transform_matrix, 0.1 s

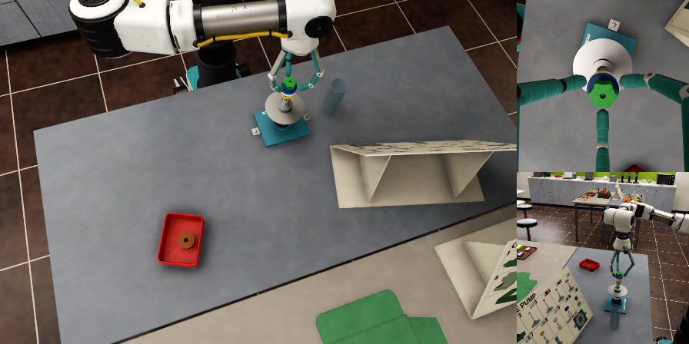R 489 23 1034, 0 0 -100, 95 -31 0, 44, tips 0 -28 199, 25 15 199, -25 14 199. Base. Camera 934 -310 1791, -32 19 -93, 43 90 4
matrix: 0.311 0.950 0.001 0.489 0.950 -0.311 0.000 0.023 0.000 0.001 -1.000 1.034; gripper: 0.044; thumb: 0.000 -0.028 0.199; index: 0.025 0.015 0.199; middle: -0.025 0.014 0.199
base: 0.000 0.000 0.000

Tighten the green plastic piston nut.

matrix: -0.273 0.962 0.000 0.490 0.962 0.273 0.002 0.023 0.002 0.000 -1.000 1.034; index: 0.025 0.015 0.200
